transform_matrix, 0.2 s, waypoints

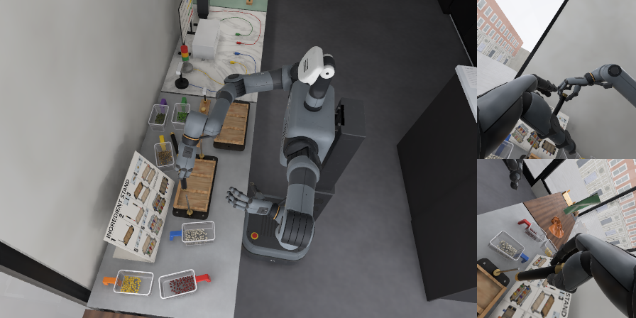R 503 244 386, 34 3 -94, -12 99 -1, 16, tips 17 30 123, 25 61 124, 6 64 125, -14 43 56. L 261 263 360, 73 -68 -12, -65 -62 -44, 96, tips 17 13 122, 29 -106 123, 6 -107 125, -18 -107 121. Base. Camera 235 844 1462, 5 -54 -84, -99 -16 5
right matrix: -0.932 -0.122 0.341 0.503 -0.118 0.993 0.032 0.244 -0.342 -0.010 -0.940 0.386; gripper: 0.016; thumb: 0.017 0.030 0.123; index: 0.025 0.061 0.124; middle: 0.006 0.064 0.125; ring: -0.014 0.043 0.056
left matrix: -0.228 -0.650 0.725 0.261 -0.397 -0.618 -0.679 0.263 0.889 -0.443 -0.117 0.360; gripper: 0.096; thumb: 0.017 0.013 0.122; index: 0.029 -0.106 0.123; middle: 0.006 -0.107 0.125; ring: -0.018 -0.107 0.121
base: 0.000 0.000 0.000

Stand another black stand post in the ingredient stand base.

right matrix: -0.930 -0.139 0.341 0.498 -0.130 0.990 0.050 0.262 -0.345 0.002 -0.939 0.382; gripper: 0.002; thumb: 0.019 0.048 0.117; index: 0.024 0.053 0.121; middle: 0.006 0.054 0.120; ring: -0.013 0.042 0.057
left matrix: -0.229 -0.650 0.725 0.260 -0.398 -0.617 -0.679 0.263 0.888 -0.444 -0.117 0.360
